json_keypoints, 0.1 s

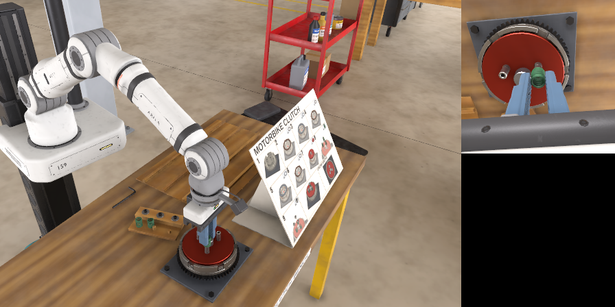R 750 37 124, -1 0 -100, 20 -98 0, 17. Base. Camera 1215 -395 803, -56 60 -57, 72 69 3
{"arm": {"points": [750.6, 36.5, 243.5, 746.2, 55.0, 123.6, 753.5, 18.6, 123.5]}, "base": [0.0, 0.0, 0.000]}

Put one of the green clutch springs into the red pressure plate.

{"arm": {"points": [751.0, 36.4, 237.4, 747.0, 52.4, 117.4, 753.2, 21.1, 117.3]}, "base": [-0.1, 0.0, 0.000]}
